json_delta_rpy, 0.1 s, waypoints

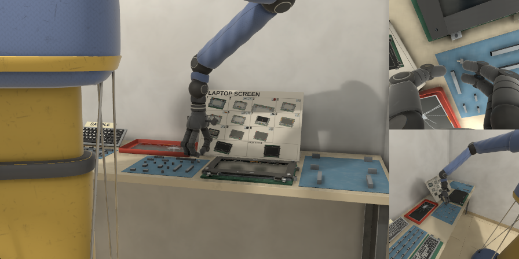R 647 -499 17, 1 0 -100, -73 68 0, 31, tips 0 -28 159, 15 26 160, -15 26 160. Base. Camera -1107 -268 442, 98 -12 -18, -12 -99 0

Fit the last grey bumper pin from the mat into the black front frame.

{"arm": {"position": {"x": -0.1, "y": 0.0, "z": 0.0}, "rotation": {"roll": 0.1, "pitch": 0.1, "yaw": 1.0}, "grip": 0.16, "thumb": {"thumb_x": 0.0, "thumb_y": 5.0, "thumb_z": 0.0}, "index": {"index_x": 0.0, "index_y": -5.0, "index_z": 0.0}, "middle": {"middle_x": 0.0, "middle_y": -5.0, "middle_z": 0.0}}}
